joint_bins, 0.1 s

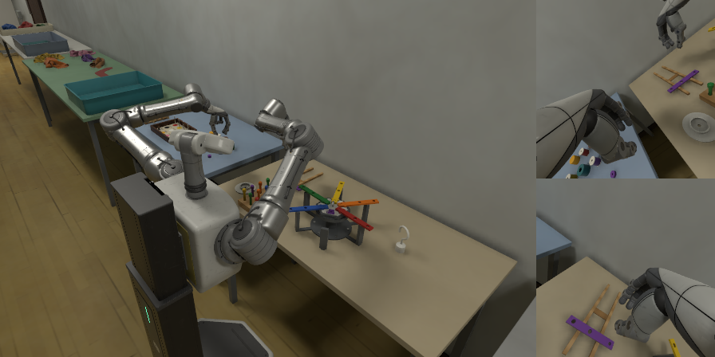R joints 120 9 -91 70 85 -74 89, 665 241 218, 0 0 -100, 100 -1 0, 28, tips 15 29 134, 26 73 135, 7 73 135, -11 43 71. L joints 101 121 -84 126 98 -64 26, 473 520 247, 0 0 -100, -100 4 0, 28, tips 15 -28 134, 26 -73 136, 7 -73 135, -11 -43 71. Torso joints 563. Base. Camera -362 -841 952, 54 66 -52, 77 -64 -1

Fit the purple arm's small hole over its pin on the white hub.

128 128 125 129 128 130 130 69 128 128 128 128 128 128 128 128 128 128 128 128 128 128 128 128 128 128 128 70 128 128 128 128 128 128 128 128 128 128 128 128 129 128 128 128
